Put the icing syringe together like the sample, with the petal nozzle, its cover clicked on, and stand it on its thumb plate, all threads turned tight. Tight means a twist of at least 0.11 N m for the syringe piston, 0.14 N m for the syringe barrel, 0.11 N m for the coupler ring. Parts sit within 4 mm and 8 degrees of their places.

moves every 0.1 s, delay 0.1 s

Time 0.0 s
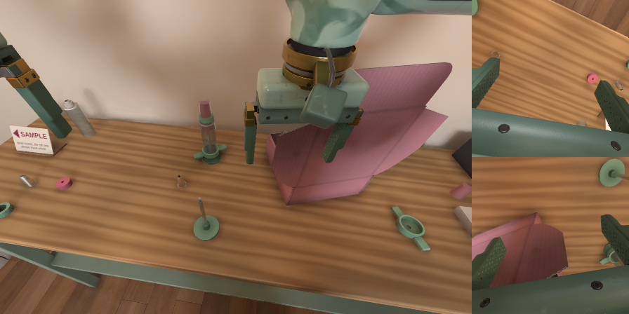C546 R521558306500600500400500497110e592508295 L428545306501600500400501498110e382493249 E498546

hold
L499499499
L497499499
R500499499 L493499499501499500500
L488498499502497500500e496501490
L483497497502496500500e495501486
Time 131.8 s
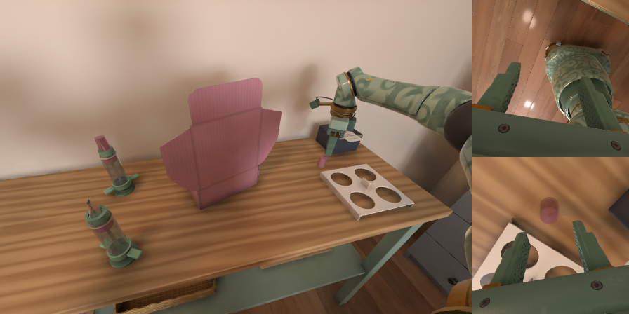C537 R580599392500600499546501589050e599539322 L417574258500600500591500541066e372527202 E471537

hold
hold
R501500500
hold
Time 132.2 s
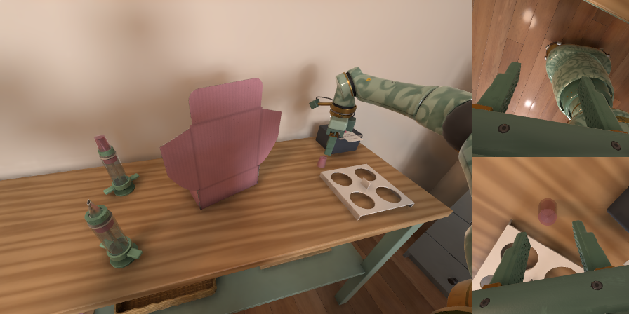C537 R580599392500600500545500589050e599539322 L417574258500600500591500541066e372527202 E471537

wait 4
R500499500
hold
R500499500
hold
hold
R496513500
R492527500
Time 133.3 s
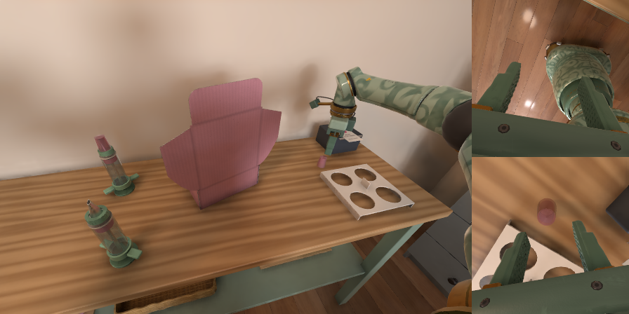C537 R579601393500600500545500589050e598540323 L417574258500600500591500541066e372527202 E471537

R494532500
R498530499
R501522499
R501513499
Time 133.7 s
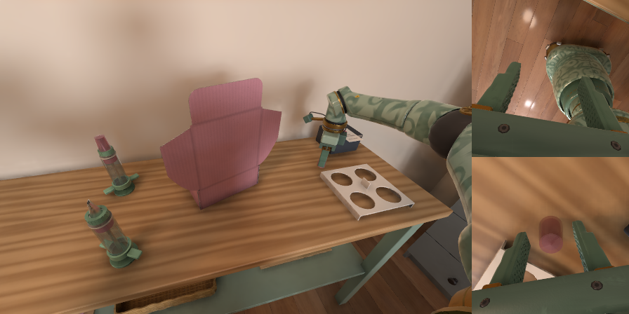C537 R578614392500600500545500589050e597545324 L417574258500600500591500541066e372527202 E471537

R500506500
hold
hold
hold
R500499499500500500460
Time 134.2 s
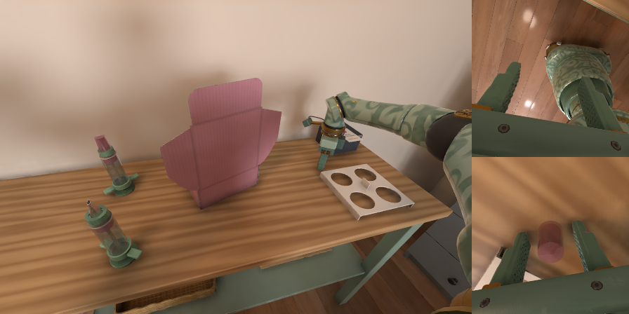C537 R578616392500600500545500589050e597546324 L417574258500600500591500541066e372527202 E471537

R500499499500500500460
R500499500500501500470
hold
R500492498500500500500
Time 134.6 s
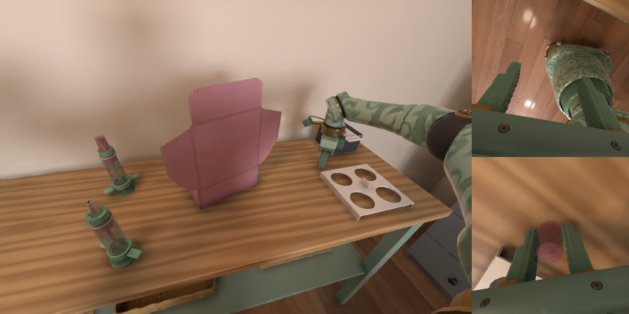C537 R578615392500600500546500589028e597546324 L417574258500600500591500541066e372527202 E471537

R499480496500499500500
R495467490500498500500
R489458481500497500500
R484455471499496500500
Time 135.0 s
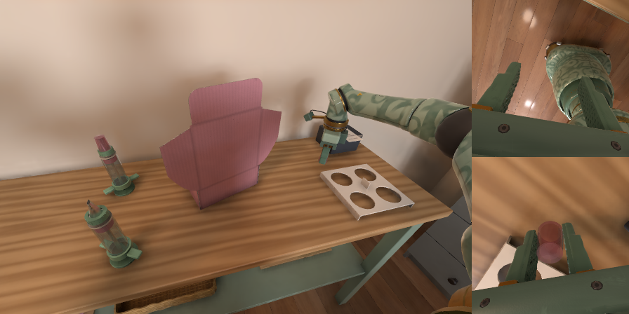C537 R576605389500600501544499590028e602541320 L417574258500600500591500541066e372527202 E471537

R480456463499494500500
R478458460499494500500
R477459459498494500500
R476459459498493500500
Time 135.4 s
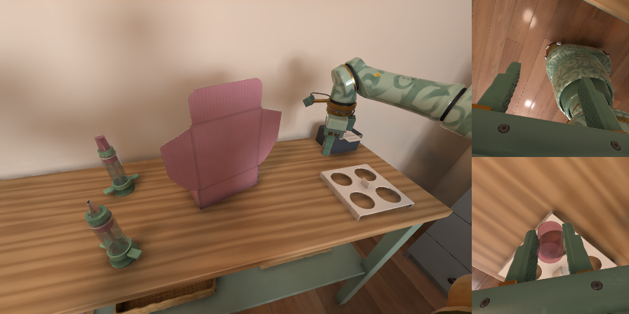C537 R567586374500600501536499593028e609537314 L417574258500600500591500541066e372527202 E471537

R476460459499493500500
R472466460499494500500
R464474461498495501500
R457482463498495501500
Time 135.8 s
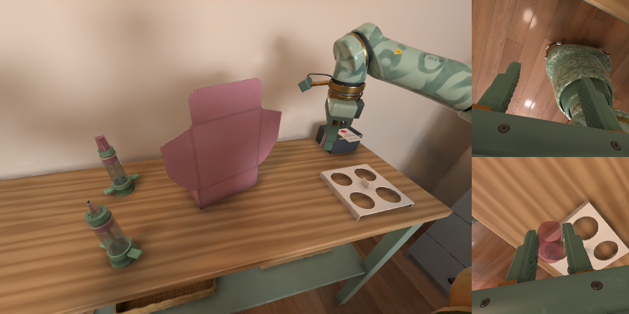C537 R556570356500600501527499596028e610533313 L417574258500600500591500541066e372527202 E471537

R451490465499495500500e480484514
R448495466500495500500
R446496466500495501500
R446496465499495501500
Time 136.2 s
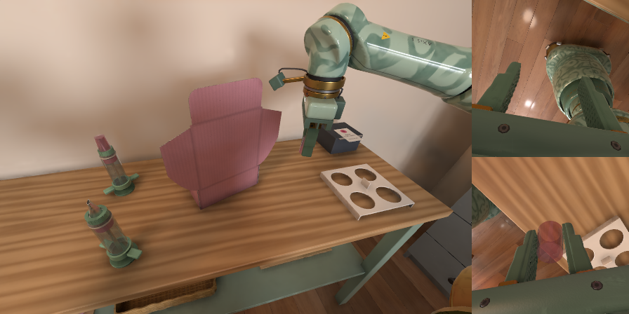C537 R535566341501600501520499598028e600527320 L417574258500600500591500541066e372527202 E471537

R446496465499496501500
R446496465499496501500
R446496465499495501500
R446497467499495502500
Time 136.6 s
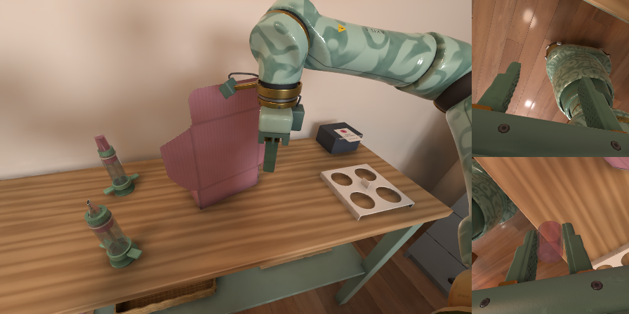C537 R511564326501600500514499599028e579522329 L417574258500600500591500541066e372527202 E471537

R446497469500496502500
R444496474500497501500
R441497481499497500500
R439497488
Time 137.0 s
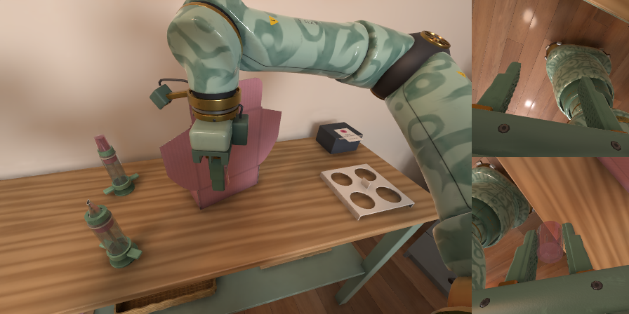C537 R488563315500600500508500600028e553518332 L417574258500600500591500541066e372527202 E471537

R437497493500499501500
R437497495
R437497496501499501500
R440499496
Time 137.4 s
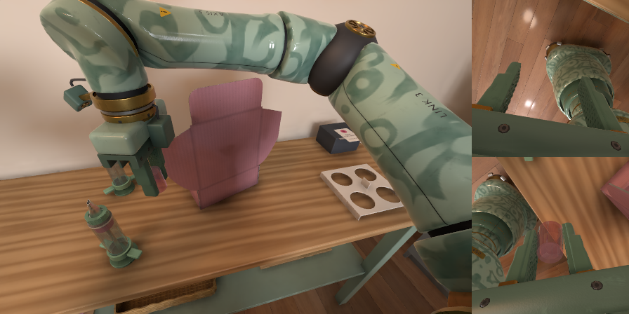C537 R460561312501600499507500600028e527516325 L417574258500600500591500541066e372527202 E471537

R445501496
R457505497500499501500
R473508498
R486508499
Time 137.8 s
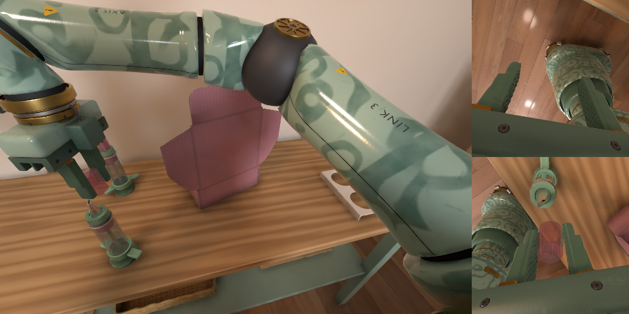C537 R440563311501600499505501600028e510517316 L417574258500600500591500541066e373527202 E471537

hold
hold
hold
hold
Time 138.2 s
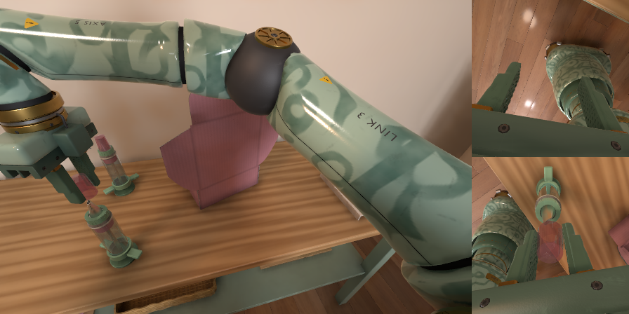C537 R437564311500600500505500600028e509518315 L417574258500600500591500541066e372527202 E471537

R497502499
R494504498
R495507498
R499509499
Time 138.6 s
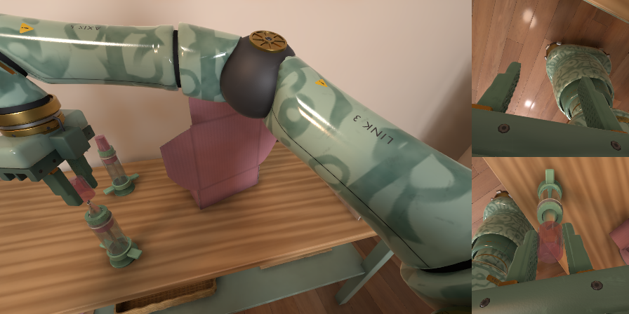C537 R435566310501600500505500600028e507519314 L417574258500600500591500541066e373527202 E471537

R501515500
R501520500
R500518499
R500511500
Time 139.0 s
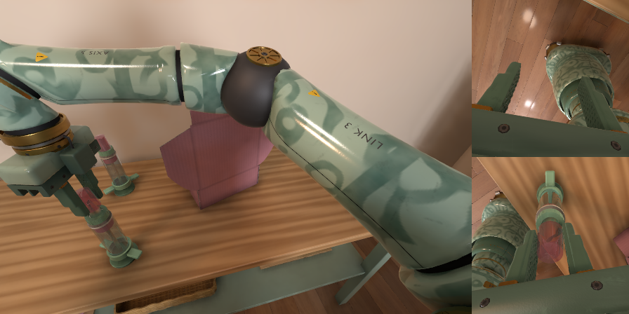C537 R435574310500600500505500600028e507523316 L417574258500600500591500541066e372527202 E471537

R501505500
hold
hold
hold
R500501499
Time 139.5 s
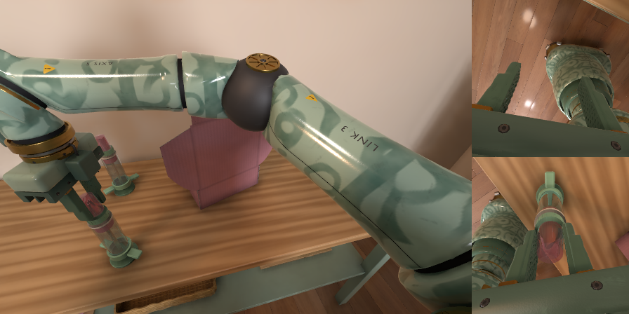C537 R436575310500600500505500600028e508524316 L417574258500600500591500541066e372527202 E471537

R500503499
R500504499
R500504499
R500505500
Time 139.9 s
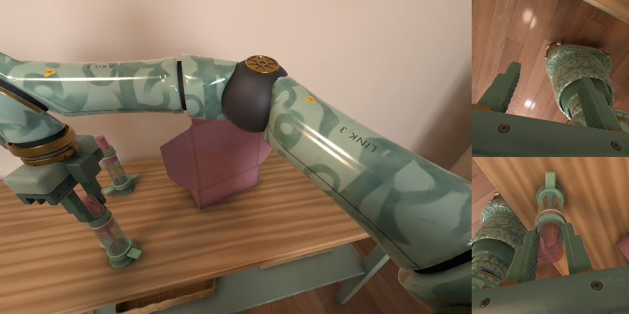C537 R435576310500600500505500600028e507525317 L417574258500600500591500541066e372527202 E471537

R501507500
R501509500
R500510500
R500510501
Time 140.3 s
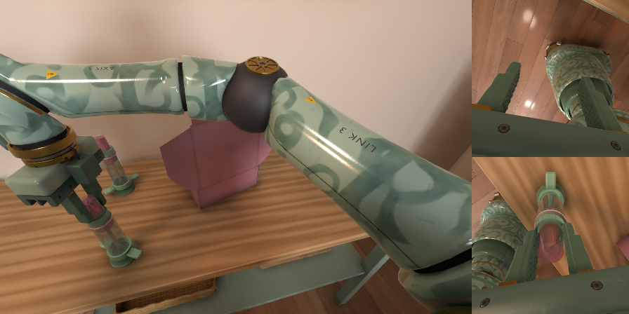C537 R435577310500600500505500600028e507525317 L417574258500600500591500541066e372527202 E471537

hold
L500500501
R501510500
hold
R500510500
hold
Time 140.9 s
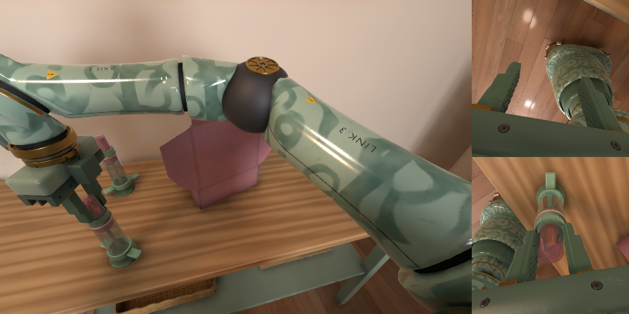C537 R435577310500600500505500600028e507525317 L417574258500600500591500541066e372527202 E471537

R500506500
R501499500
R501495500
R501493500
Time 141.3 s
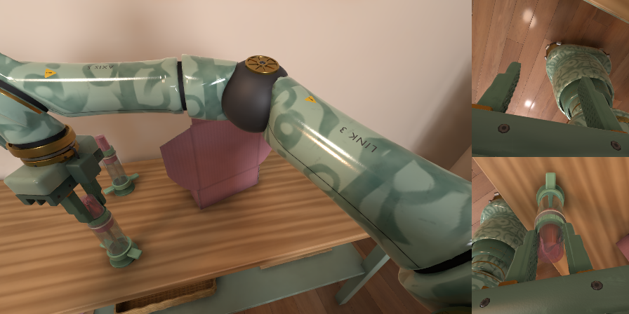C537 R436576310500600499505501600028e508524316 L417574258500600500591500541066e373527202 E471537

hold
R500497499
hold
hold
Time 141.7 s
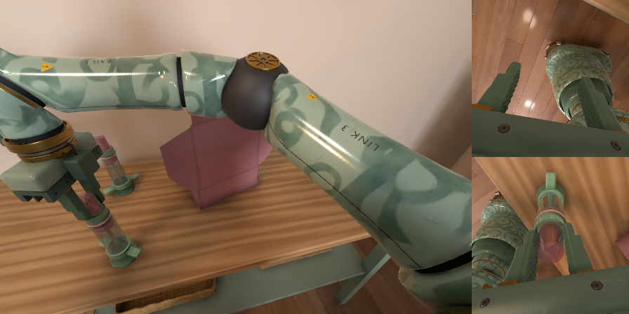C537 R435574310500600500505500600028e507524316 L417574258500600500591500541066e372527202 E471537

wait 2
R501502500
R501503500
R500502500
hold
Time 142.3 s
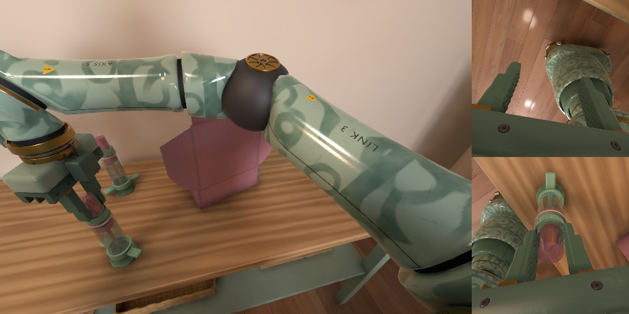C537 R435575310500600500505500600028e507524316 L417574258500600500591500541066e372527202 E471537

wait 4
R501499499
hold
R501499499
hold
hold
R501499500500500500513
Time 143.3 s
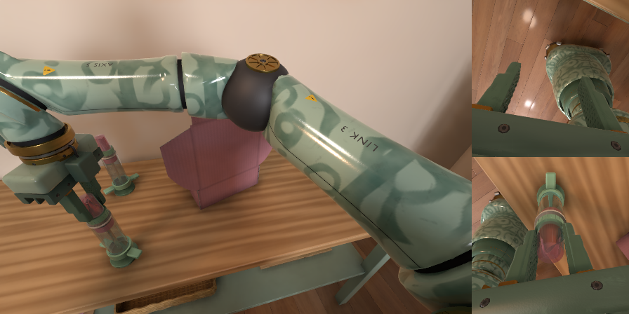C537 R436576310500600500505500600028e508524316 L417574258500600500591500541066e372527202 E471537

hold
hold
hold
R500498499500500500506
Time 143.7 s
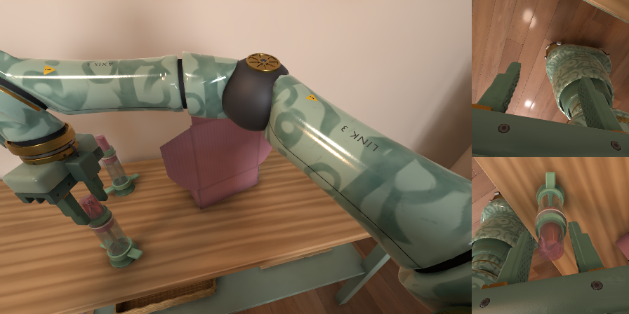C537 R436575310500600500505500600041e508524316 L417574258500600500591500541066e372527202 E471537

R500490499
R501479500500500500507
R504470501
R508466503500500500504
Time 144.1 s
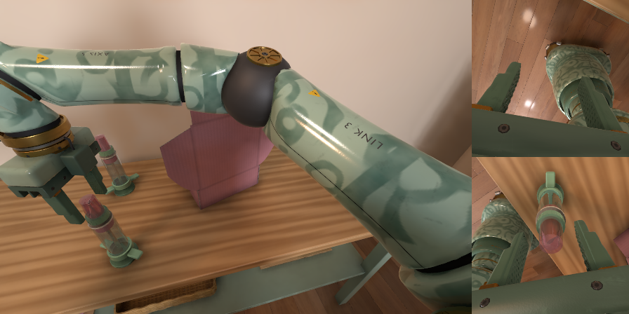C537 R436569310500600500505500600054e508519315 L417574258500600500591500541066e373527202 E471537

R515468507
R520473510
R521481511
R519488510
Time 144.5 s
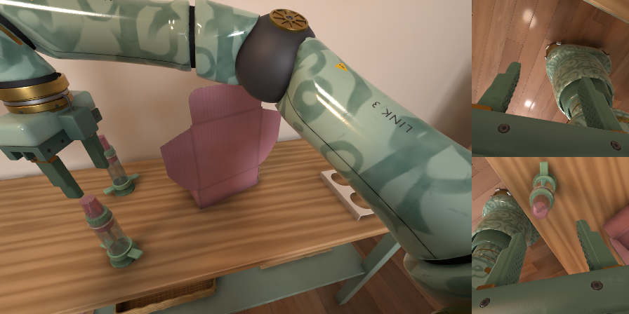C537 R443556314500600500505500600058e515512317 L417574258500600500591500541066e372527202 E471537

R511494506
R504498501
Re500505502
hold
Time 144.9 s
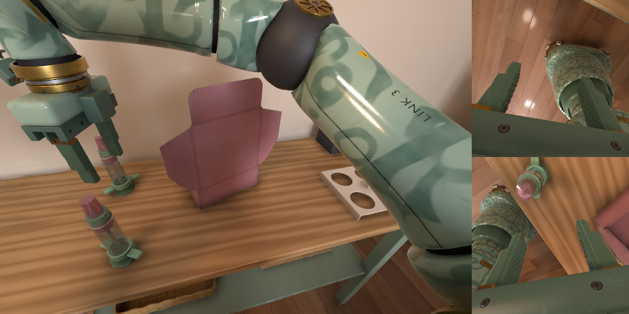C537 R447554316500600500505500600058e518512318 L417574258500600500591500541066e372527202 E471537

hold
hold
hold
hold
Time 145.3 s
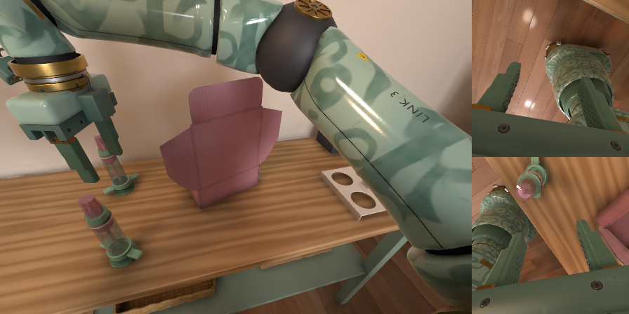C537 R447554316500600500505500600058e518512318 L417573257500600500591500541066e373527202 E471537

hold
hold
hold
hold
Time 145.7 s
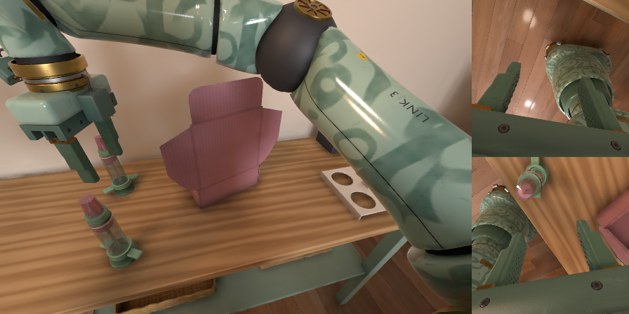C537 R447554316500600500505500600058e518512318 L418573257500600500591500541066e373527202 E471537

hold
hold
hold
hold
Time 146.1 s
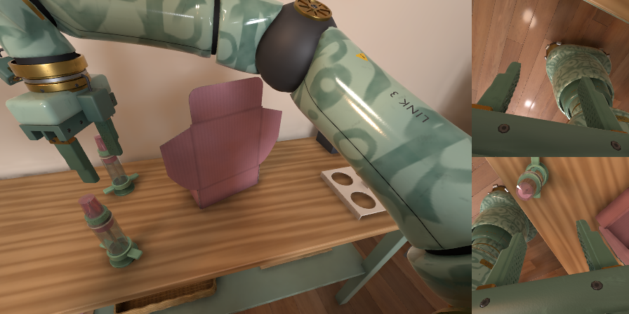C537 R447554316500600500505500600058e518512318 L418573257500600500591500541066e373527202 E471537

done
